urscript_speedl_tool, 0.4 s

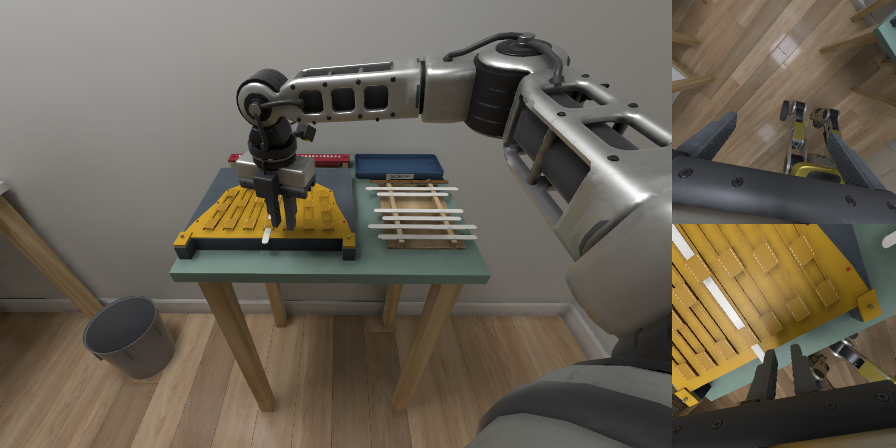R -93 338 397, -1 100 -1, 96 0 -29, 18. L -382 94 25, 0 100 0, 85 0 52, 110. Base. Head -31 41. Camera 414, 0 66 75, 100 0 0

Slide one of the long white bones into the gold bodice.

speedl(in_tool([0.055, 0.081, 0.000, 0.00, 0.01, 0.74]), a=5) # right
rq_move(214) # right
speedl(in_tool([0.000, 0.000, 0.000, 0.00, 0.00, 0.00]), a=5) # left
rq_move(0) # left
set_base([0.000, 0.000, 0.000])
set_head([0.00, 0.00])
